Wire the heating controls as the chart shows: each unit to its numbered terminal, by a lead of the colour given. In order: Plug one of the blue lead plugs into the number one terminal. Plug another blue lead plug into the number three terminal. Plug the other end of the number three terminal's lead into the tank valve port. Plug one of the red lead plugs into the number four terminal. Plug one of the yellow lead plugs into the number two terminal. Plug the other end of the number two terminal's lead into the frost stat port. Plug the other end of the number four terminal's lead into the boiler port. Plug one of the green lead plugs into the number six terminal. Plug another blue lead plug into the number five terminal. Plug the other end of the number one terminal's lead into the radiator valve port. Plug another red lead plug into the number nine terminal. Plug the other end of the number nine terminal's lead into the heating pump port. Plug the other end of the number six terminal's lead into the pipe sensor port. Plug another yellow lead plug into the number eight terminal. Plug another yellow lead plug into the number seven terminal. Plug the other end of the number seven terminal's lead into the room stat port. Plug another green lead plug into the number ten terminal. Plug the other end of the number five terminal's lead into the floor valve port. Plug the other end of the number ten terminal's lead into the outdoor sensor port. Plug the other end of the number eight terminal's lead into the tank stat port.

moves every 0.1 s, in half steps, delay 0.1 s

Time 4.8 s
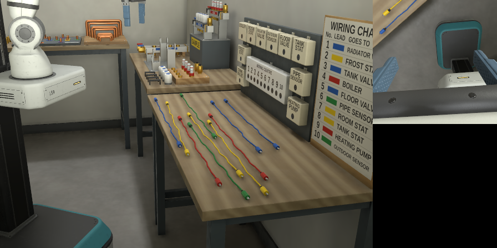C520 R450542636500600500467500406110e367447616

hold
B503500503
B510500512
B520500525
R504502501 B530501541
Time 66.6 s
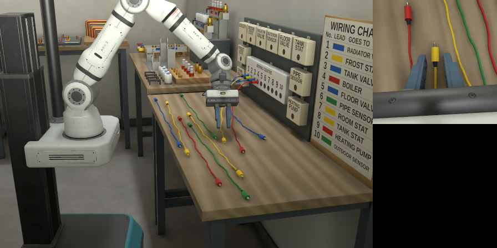C520 R531624571503582443400500494023e455518607

R502534488
R499528496
R500528500
R500518500
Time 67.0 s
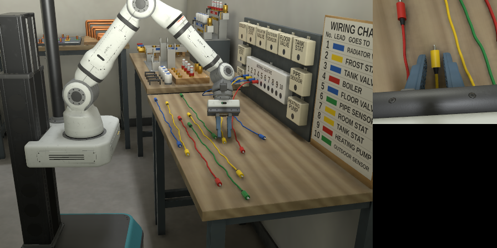C520 R532631569501582443400500498023e461522606

hold
hold
R498498500500500500477
hold
hold
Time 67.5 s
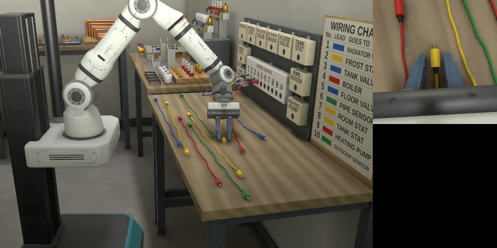C520 R532633569502582443400500497023e462523606

hold
hold
hold
hold
hold
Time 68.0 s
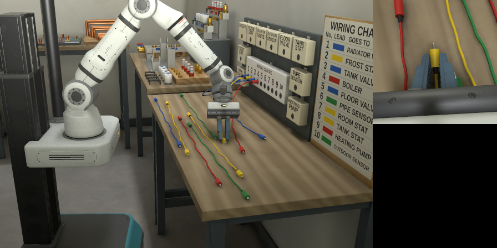C520 R532632569502582443400500497011e462522606

R501472504
R502444514500498500500
R503428543500486500500
R505434572500476500500
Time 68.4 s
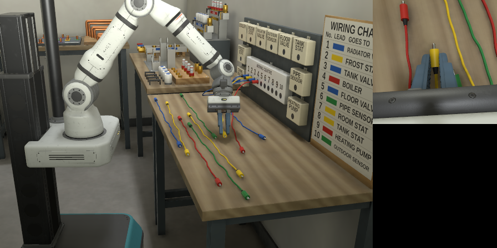C520 R532625571502582443400500496011e459520607

R508442590500468500500
R509448597500464500500
R506454600500462500500
R506456602500464500500
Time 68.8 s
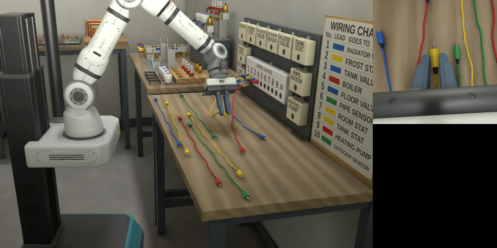C520 R534614589516582444404500473011e449514613

R508460605502464500500
R507462606502464500500
R505466606500462500500
R505466606500462500500
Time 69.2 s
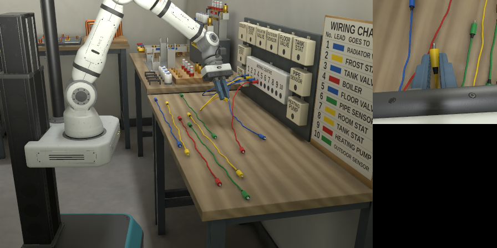C520 R535606610529582450414500449011e441511619

R505470608500462500500
R505472610500464500500
R505474610500464500500
R507476610502462500500
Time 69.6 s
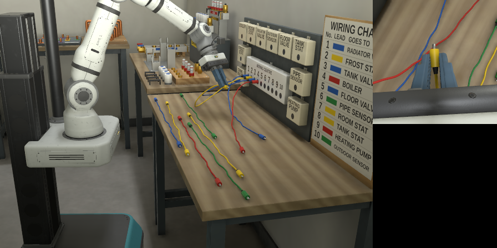C520 R536599633541581459430500429011e436509624

R507476610502462500500
R504478612500462500500
R504480612500462500500
R504482612502464500500
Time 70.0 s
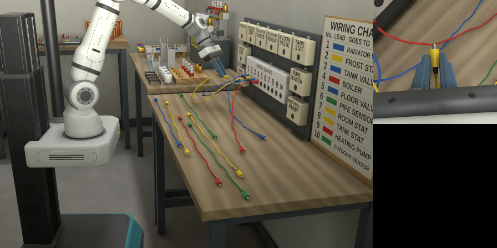C520 R537595655550582471451499413011e435510628

R506482612502464500500
R508484613500462500500
R510486615500462500500
R510484615500462500500
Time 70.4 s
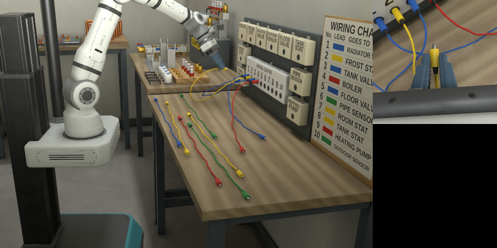C520 R539591679556582485476499403011e436511634

R512488613502462500500
R517488612502462500500
R523492611502464500500
R529494608500464500500
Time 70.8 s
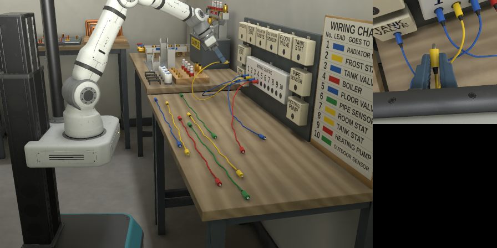C520 R542589702557582501502500400011e439515642

R540502591500470498500
R546506566502476498500
R535508536
hold
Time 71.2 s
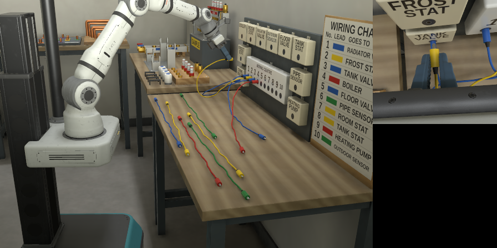C520 R550589719556582512521500402011e447524651

R500498500500500500500
hold
hold
hold
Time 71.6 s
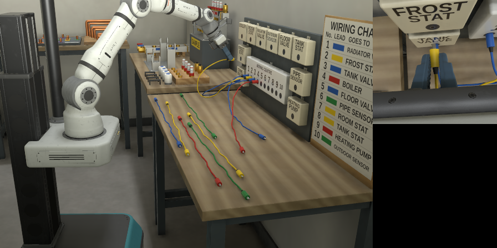C520 R551589719556582512522500402011e449525652

hold
hold
R510498502
R521496505
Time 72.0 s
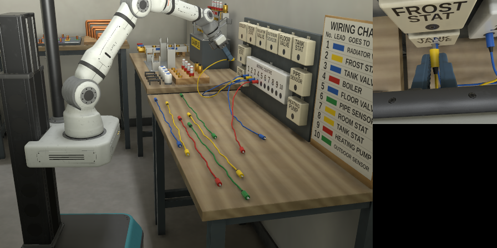C520 R551589719556582512522500402011e449525652

R529498507
R527498506
R523498506
R521500505500500498500
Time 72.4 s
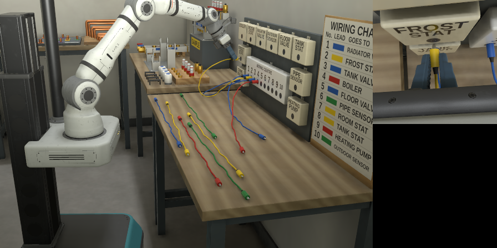C520 R556589720556582512522500402011e453528653

R519502505
R521502505501498496500
R523502506
R525504506503500494500
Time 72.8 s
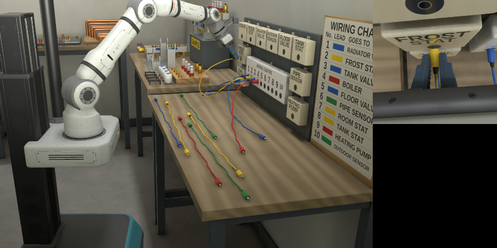C520 R558589721556582512522499402011e455531655

R521504505503500494500
hold
hold
R506500501500500498500
R496498499500500502500
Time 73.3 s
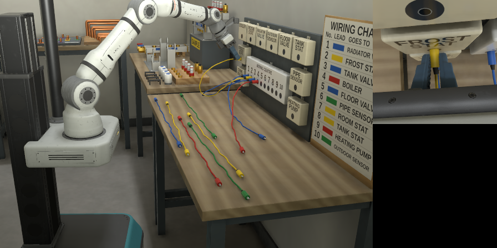C520 R559589721556582512522500402011e456532655

R494498499
hold
hold
R494498499500500502511
hold
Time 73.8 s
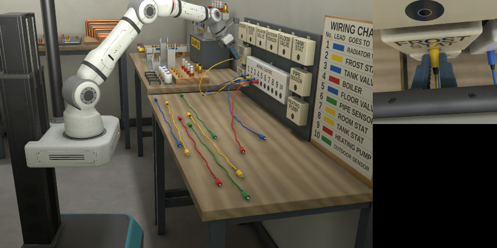C520 R559589721556582512522500402011e455531655

hold
hold
R491488494
R474468488
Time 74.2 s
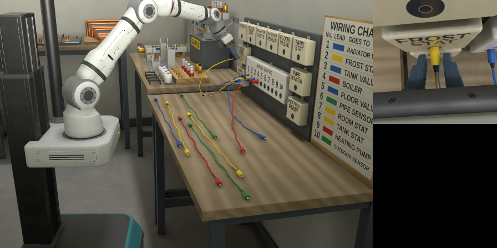C520 R558589721555582512522500402022e455531655

R453458464500506500500
R442468434500518498500
R444484408500528498500
R450496395500532498500
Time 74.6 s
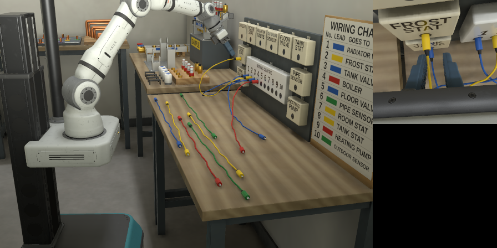C520 R550583714556582509516500401022e447523649

R461504388500532500500
R470508384500534500500
R476510383498534500500
R480514381498534498500
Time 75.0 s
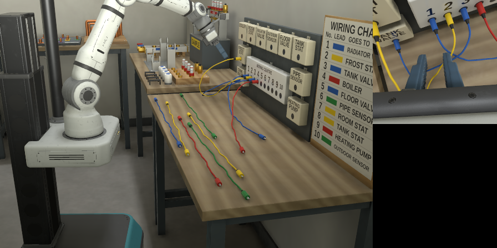C520 R542583692558581497494501400022e437513638

R486516382498534498500
R491518381498534498500
R496520384498534500500
R498522384498534500500
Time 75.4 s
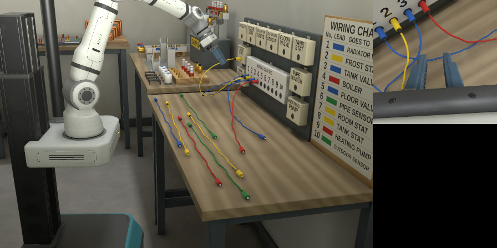C520 R539586668557580483471500404022e432509630

R500522385500534498500
R502522383498534498500
R506524384498534500500
R508526386498534500500
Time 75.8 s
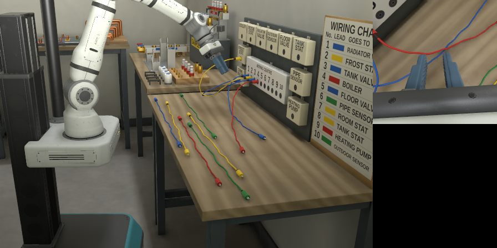C520 R538591644552580470449501414022e431508624

R510526386498534498500
R510526386498534498500
R510528388498534500500
R512530388498534500500
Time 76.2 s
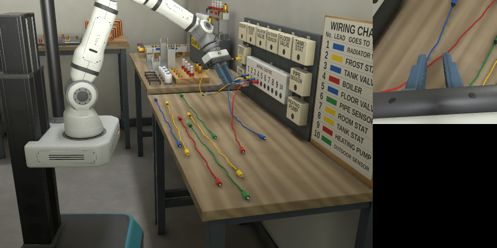C520 R540596621544579458430501429022e435508620

R512530388498532498500
R512532388496532497500
R511532390496534499500
R513534393498534500500
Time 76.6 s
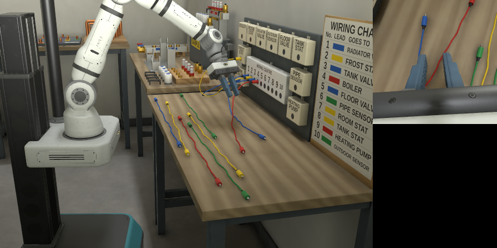C520 R543602598534578448415501447022e443511616

R511536392498534500500
R507538392498532500500
R505542393496532499500
R503544393496534499500
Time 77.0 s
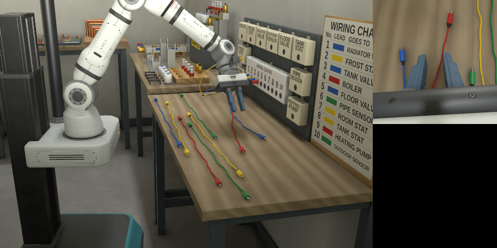C520 R545610576520578440405500468022e453517610

R501544403498530500500
R497544415498524498500
R496532439498516498500
R497516469
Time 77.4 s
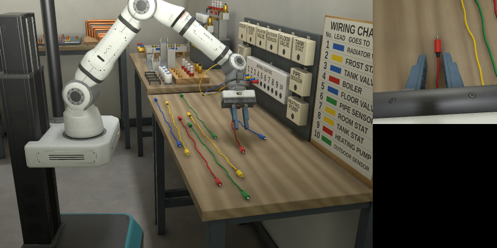C520 R545619556507577436401500489022e463524602

hold
R500498502
hold
hold
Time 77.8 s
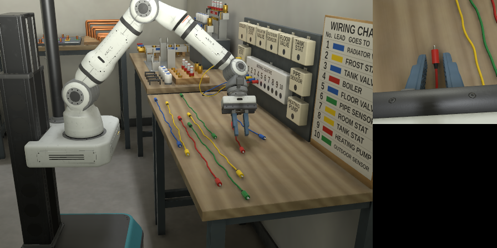C520 R544621552506577436400501492022e464525600

hold
hold
R502498500
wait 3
R500520490
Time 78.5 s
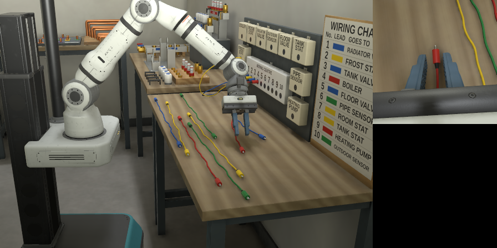C520 R545621552506577436400501492022e465525600

R501540480
R501546480
R502534488502498500500
R499528496
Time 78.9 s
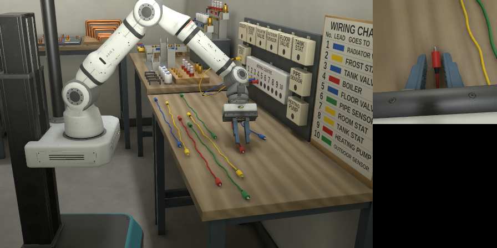C520 R545628549506577436400500492022e467528598

R498528498
R500518500
hold
hold
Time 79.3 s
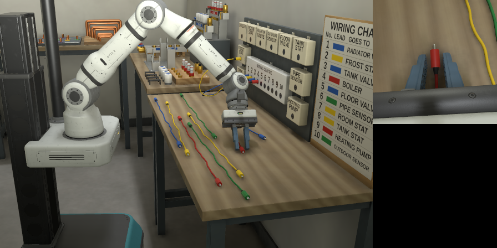C520 R545632548506577436400500491022e469530598

R500500500500500500477
hold
hold
hold
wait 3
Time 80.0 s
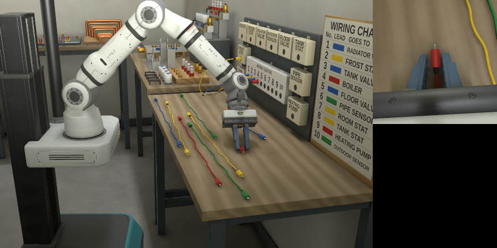C520 R545632548506577436400500491015e470530598

hold
hold
hold
R499470506
R499442516500498500500
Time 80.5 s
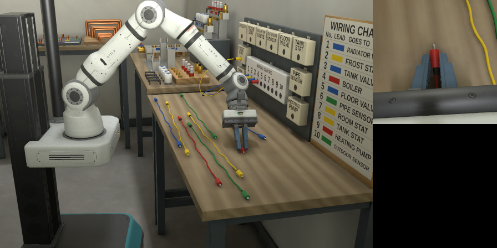C520 R545632548506577436400500491012e470530598

R499426542500488500500
R499430569498480502500
R500434589498474500500
R499438595500470500500
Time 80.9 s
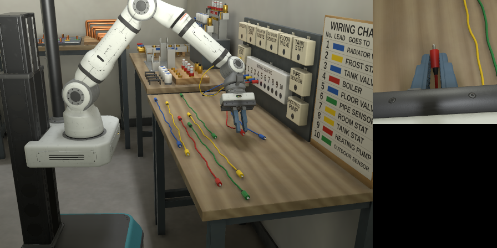C520 R545618558512576437402500482012e462523602

R497444597502468500500
R496448599502470500500
R496450601500470500500
R496450599500468500500
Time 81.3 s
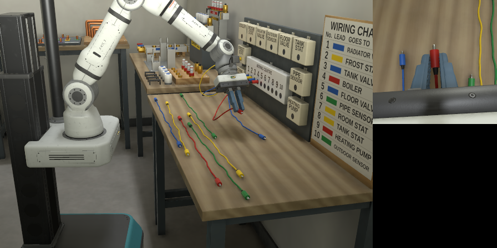C520 R545607578525577441408500461012e451515610

R496452601500468500500
R496452603500470500500
R495456605500470500500
R495456605502470500500
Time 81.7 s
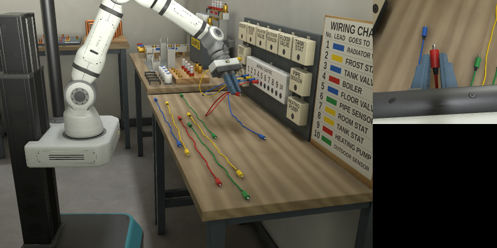C520 R544597599538576447419500442012e441510615

R495456605502468500500
R495458607500468500500
R495460607500468500500
R495462607500470500500
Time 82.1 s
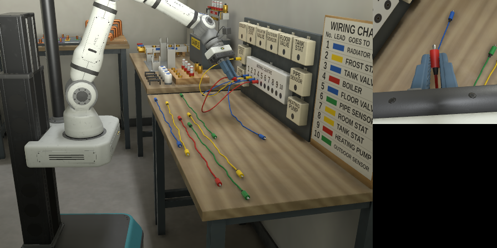C520 R543588621548576457434500425012e434508619

R497462607500470500500
R497462609500468500500
R499464609502468500500
R499466609502468500500
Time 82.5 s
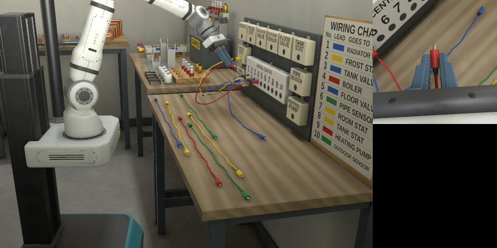C520 R542580643556576469452500412012e430507623

R498468611500468500500
R500468611500468500500
R502468612500468500500
R502468612502468500500
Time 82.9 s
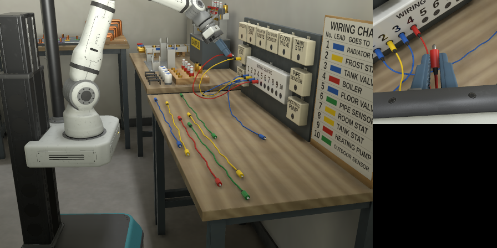C520 R542574666562576482472500404012e430508627

R504472612502470500500
R506472612500470500500
R510474613500468500500
R510474613500468500500
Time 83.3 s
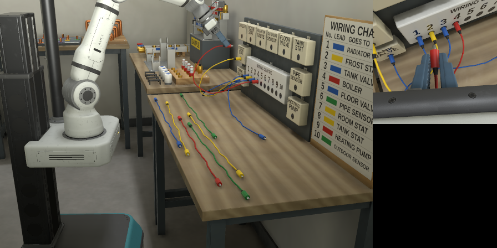C520 R543568689564577495494499400012e433510634

R515476610502468498500
R521480609502470498500
R529486598500474500500
R532494580500480500500
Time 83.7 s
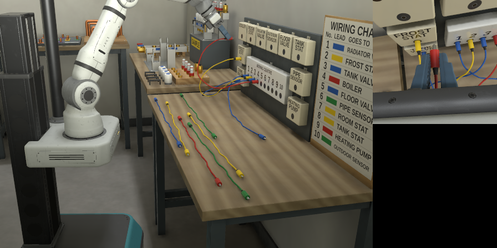C520 R547563711564577510515500401012e439516643

R523498546
hold
hold
hold
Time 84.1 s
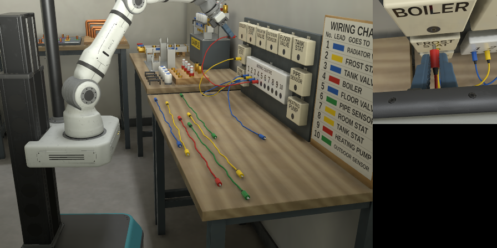C520 R551563719563576514522500402012e445521649

hold
hold
hold
hold
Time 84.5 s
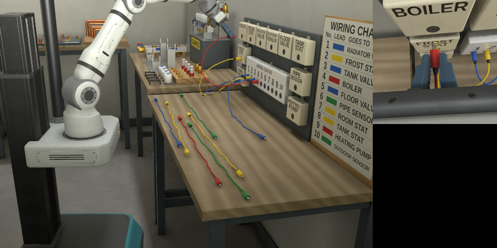C520 R551563719563576514521500402012e445521649

hold
hold
R510498502500498502500
R522498503
R530500505
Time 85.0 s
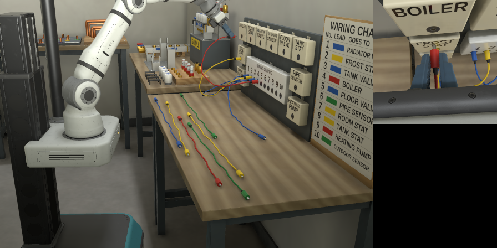C520 R551562719563577514522500402012e445522649

R527500506
R523500506500500498500
R521500505
R519500505500500498500
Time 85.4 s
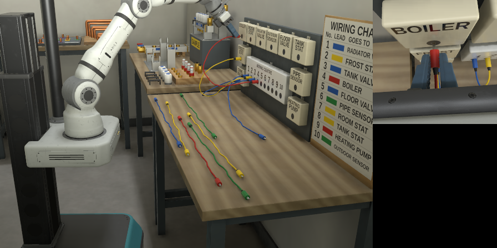C520 R557563720562577514522500403012e450526652

R522502503501500496500
R524502504
R524504504503500494500
R518504503
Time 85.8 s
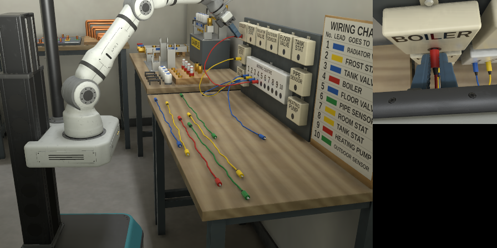C520 R559563721563577514522500403012e452528653

hold
hold
R508500501500500498500
R498498498500500502500
R496498497
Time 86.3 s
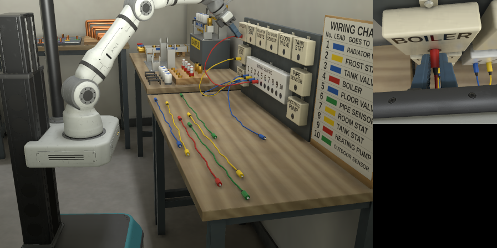C520 R559563721562577514522500403012e452528653

hold
hold
R496498497500500502511
hold
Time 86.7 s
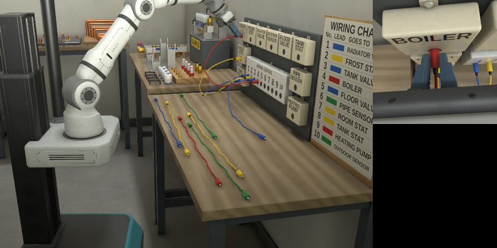C520 R559563721562577515523500403012e452528653

hold
hold
R496498499
R479480491498502500500
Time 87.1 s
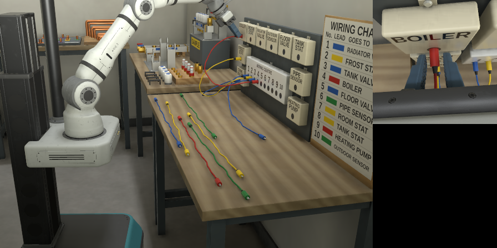C520 R559562721561578515523500403023e452528653

R461462478500504500500
R444464446500514500500
R439486415500524500500
R441508397500532502500
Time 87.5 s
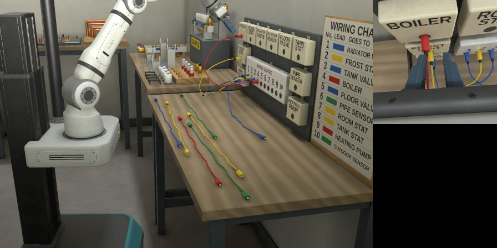C520 R550557713562578510516500401023e446521648

R446520392500534502500
R455530390500536502500
R461534388500536502500
R467538387499536504500
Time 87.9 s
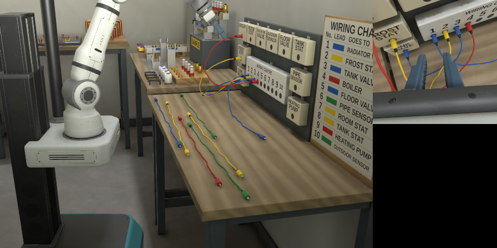C520 R540561692563578496493501400023e433511636

R471542390499536504500
R475546391500536502500
R477548389500536502500
R481550390500536502500
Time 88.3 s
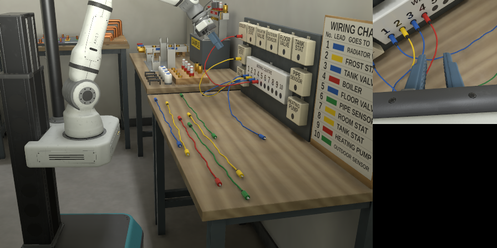C520 R534570669558579481468501405023e426507628

R483552392500536502500
R487554393500536502500
R489554393500536502500
R488556395500536502500
